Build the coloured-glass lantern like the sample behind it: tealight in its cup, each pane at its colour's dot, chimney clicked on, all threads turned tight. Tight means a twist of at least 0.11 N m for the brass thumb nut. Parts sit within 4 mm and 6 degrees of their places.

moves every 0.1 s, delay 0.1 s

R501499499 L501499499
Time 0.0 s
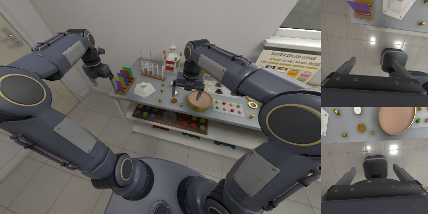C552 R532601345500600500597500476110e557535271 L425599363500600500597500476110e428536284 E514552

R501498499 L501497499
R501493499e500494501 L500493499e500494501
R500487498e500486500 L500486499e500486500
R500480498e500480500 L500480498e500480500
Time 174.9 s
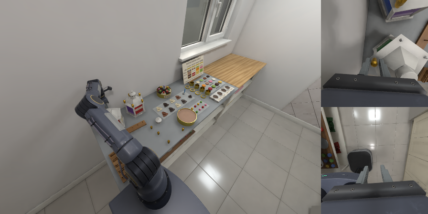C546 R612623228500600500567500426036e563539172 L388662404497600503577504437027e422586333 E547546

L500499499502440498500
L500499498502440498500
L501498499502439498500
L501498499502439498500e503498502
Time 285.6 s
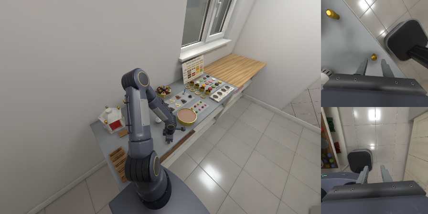C546 R612623228500600500567500426036e563539172 L515688344500600500490500400040e474562347 E547546

L500518501
L499512500500500500500
L499506499
hold
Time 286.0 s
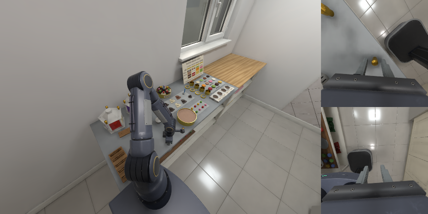C546 R612623228500600500567500426036e563539172 L515695345500600500491500400040e477567351 E547546

hold
hold
L500499500500500500475
hold
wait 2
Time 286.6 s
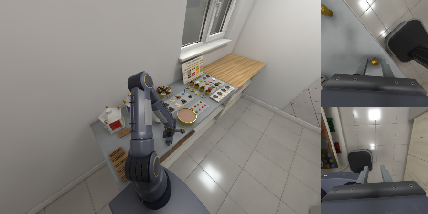C546 R612623228500600500567500426036e563539172 L515695345500600500491500400036e478568351 E547546

hold
hold
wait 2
L499492499
L497483500500497500500
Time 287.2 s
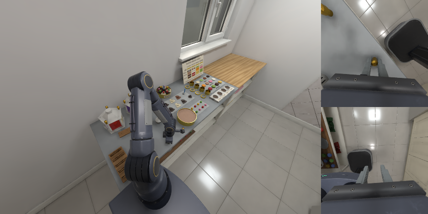C546 R612623228500600500567500426036e563539172 L515695345500600500491500400018e478568351 E547546

L488471502500481500500
L476463505500464500500
L461464509500453499500
L450470512500448500500
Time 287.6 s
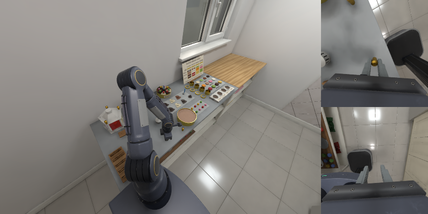C546 R612623228500600500567500426036e563539172 L509682346500600500524500403018e471558343 E547546

L443476514500446500500
L443478514500447500500
L441479515500447500500
L442479515500446500500
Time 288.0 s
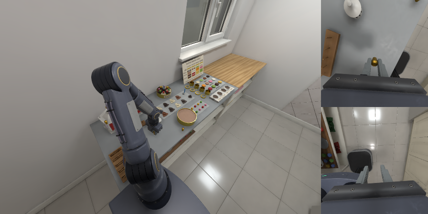C546 R612623228500600500567500426036e563539172 L486673352501600501584500446018e461546326 E547546

L441479514499445500500
L441478515500445500500
L442479515500447500500
L441479515500446500500
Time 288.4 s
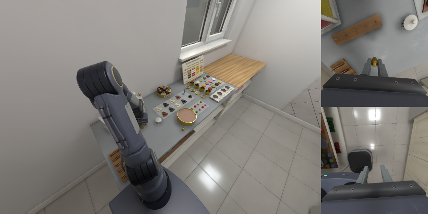C546 R612623228500600500567500426036e563539172 L462664359500600500598499521018e458541315 E547546

L442480514500447500500e494500496
L443480514500447500500
L442479514500446500500
L441479515500446500500
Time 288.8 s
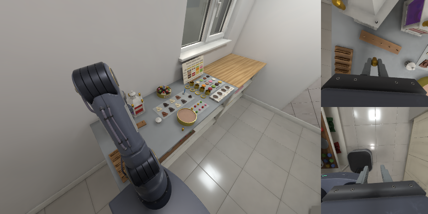C546 R612623228500600500567500426036e563539172 L441657364501600500564499577018e457541313 E547546

L442479515500446500500
L442479514500447500500
L443479514500447500500
L442480515500446500500
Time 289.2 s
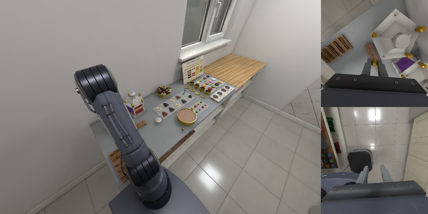C546 R612623228500600500567500426036e563539172 L414647372501600500482500598018e453544318 E547546

L442482515500446501500e480522520
L440486515500445501500e476528521
L445501513500447501500
L453516512500451500500
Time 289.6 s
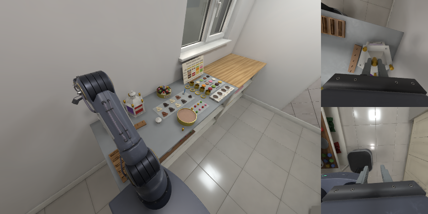C546 R612623228500600500567500426036e563539172 L391641378501600500419500558018e445553326 E547546

L470526508500460501500
L486527504501470501500
L497521501501483501500
L501514499501492500500
